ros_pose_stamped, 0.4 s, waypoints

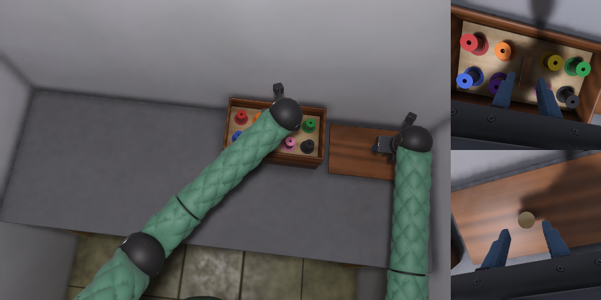R 737 -623 88, 21 -3 -98, -14 -99 0, 51. L 802 -273 159, 26 -4 -96, -14 -99 0, 34. Camera 363 -103 1288, 30 -1 -95, -2 -100 1
right_pose: {position: {x: 0.7370, y: -0.6231, z: 0.0878}, orientation: {x: 0.992, y: -0.068, z: 0.105, w: 0.006}}
right_gripper: {position: 0.0505}
left_pose: {position: {x: 0.8017, y: -0.2732, z: 0.1589}, orientation: {x: 0.989, y: -0.070, z: 0.132, w: 0.009}}
left_gripper: {position: 0.0336}

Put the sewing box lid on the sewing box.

right_pose: {position: {x: 0.7403, y: -0.6231, z: 0.0729}, orientation: {x: 0.992, y: -0.068, z: 0.105, w: 0.006}}
left_pose: {position: {x: 0.7831, y: -0.2247, z: 0.1784}, orientation: {x: 0.986, y: -0.079, z: 0.146, w: 0.013}}
